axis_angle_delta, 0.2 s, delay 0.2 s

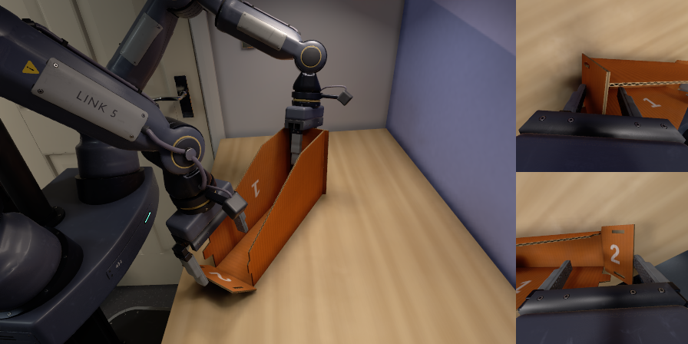R 395 -88 81, 15 9 -99, -46 -88 -14, 110. L 541 182 111, -9 -28 -96, -44 -85 29, 55. Base. Camera 528 -456 477, -13 84 -53, 99 10 -8

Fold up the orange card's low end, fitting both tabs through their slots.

right position: 1.6 2.9 2.3; rotation: 0.89 -0.45 0.04 6.9; gripper: 11.0
left position: -0.2 -0.2 -0.4; rotation: -0.96 -0.16 0.24 0.4; gripper: 5.5
base: 0.0 0.0 0.0
